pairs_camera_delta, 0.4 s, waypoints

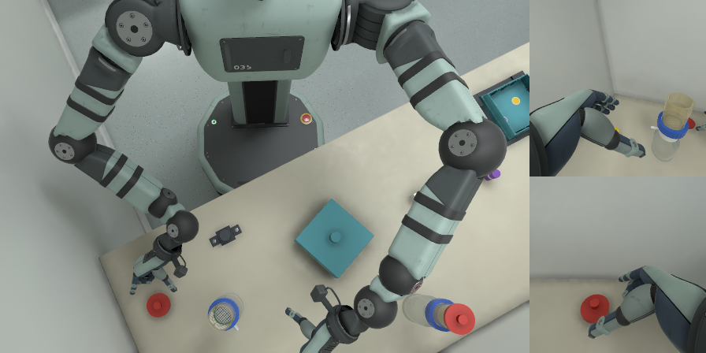R -267 270 1031, 5 84 55, -100 6 -1, 60, tips 13 -10 103, 13 88 104, 5 37 67, -9 33 58. L 38 304 822, -64 1 77, 25 -94 22, 77, tips 13 6 104, 17 -84 105, 3 -84 105, -11 -84 102. Base. Camera 1906, 1 -21 -98

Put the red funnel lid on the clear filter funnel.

R: position x=+0 y=+15 z=+11 grip=-15 thumb thumb_x=+0 thumb_y=+11 thumb_z=+1 index index_x=+0 index_y=-7 index_z=+1 middle middle_x=+0 middle_y=+0 middle_z=-4 ring ring_x=+0 ring_y=+0 ring_z=-3 | L: position x=+0 y=+0 z=+0 rotation rx=+0.3 ry=+0.1 rz=-0.5 thumb thumb_x=+0 thumb_y=+0 thumb_z=+0 index index_x=+0 index_y=+0 index_z=+0 middle middle_x=+0 middle_y=+0 middle_z=+0 ring ring_x=+0 ring_y=+0 ring_z=+0 | base forward=+0 left=+0 turn_left=+0.0
